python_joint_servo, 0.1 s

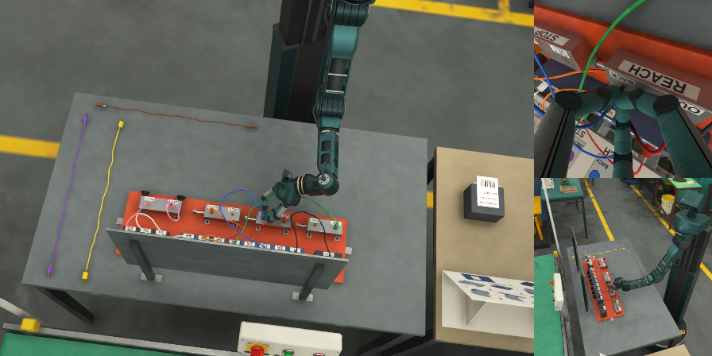R joints 24 21 70 -65 -91 -45, 452 -351 66, 21 -64 -74, 83 52 -21, 0, tips 0 -12 151, -1 0 146, -11 6 152. Torso joints 775. Base. Camera 1017 -679 1927, -34 18 -92, 34 94 6
arm.servo_j([0.411, 0.362, 1.218, -1.129, -1.582, -0.787])
arm.gripper.move(0.000)
arm.move_thumb(0.000, -0.012, 0.151)
arm.move_index(-0.001, 0.000, 0.146)
arm.move_middle(-0.011, 0.006, 0.152)
torso.move(0.775)
base.move(0.000, 0.000, 0.000)

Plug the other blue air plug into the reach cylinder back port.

arm.move_thumb(0.000, -0.013, 0.150)
arm.move_index(0.008, 0.005, 0.149)
arm.move_middle(-0.008, 0.004, 0.149)
